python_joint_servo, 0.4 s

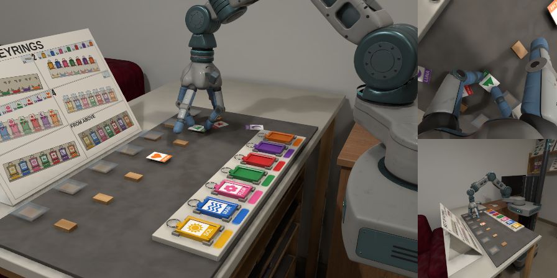R joints 56 -44 41 86 -10 54 -3, 596 -183 875, 0 11 -99, 100 0 0, 29, tips 0 -24 158, 114 0 147, 0 24 158, -116 0 145. Torso joints 592. Camera 106 743 1276, 41 -82 -39, -89 -45 0
arm.servo_j([0.969, -0.771, 0.715, 1.500, -0.182, 0.943, -0.054])
arm.gripper.move(0.029)
arm.move_thumb(0.000, -0.024, 0.158)
arm.move_index(0.114, 0.000, 0.147)
arm.move_middle(0.000, 0.024, 0.158)
arm.move_ring(-0.116, 0.000, 0.145)
torso.move(0.592)

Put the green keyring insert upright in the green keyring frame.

arm.servo_j([0.977, -0.800, 0.590, 1.564, -0.199, 1.000, -0.013])
arm.gripper.move(0.014)
arm.move_thumb(0.000, -0.020, 0.156)
arm.move_index(0.112, 0.000, 0.147)
arm.move_middle(0.000, 0.018, 0.155)
arm.move_ring(-0.113, 0.000, 0.147)
